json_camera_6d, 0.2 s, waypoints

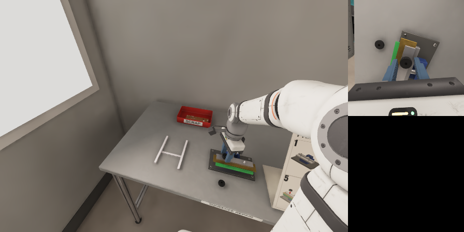R 225 171 604, -1 80 60, -8 -59 80, 37. Camera 590, 0 -80 -60
{"arm": {"position": [0.225, 0.171, 0.604], "rotation": [-0.996, 0.044, -0.072, -0.085, -0.594, 0.800], "gripper": 0.037}}

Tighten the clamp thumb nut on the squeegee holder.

{"arm": {"position": [0.225, 0.171, 0.605], "rotation": [-0.815, 0.344, -0.466, -0.579, -0.489, 0.653], "gripper": 0.037}}
